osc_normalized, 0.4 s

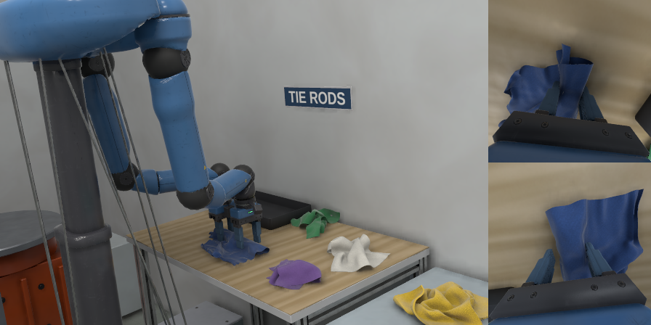R 413 -28 887, 0 0 -100, -100 1 0, 60. L 415 103 876, 0 0 -100, 100 -1 0, 38. Base. Camera -632 -1452 1544, 58 78 -22, 79 -61 -9

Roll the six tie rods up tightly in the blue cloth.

[0.000, 0.006, -0.070, 0.000, 0.000, 0.000, -0.27, 0.000, 0.000, 0.000, 0.000, 0.000, 0.000, 0.31, 0.000, 0.000, 0.000]
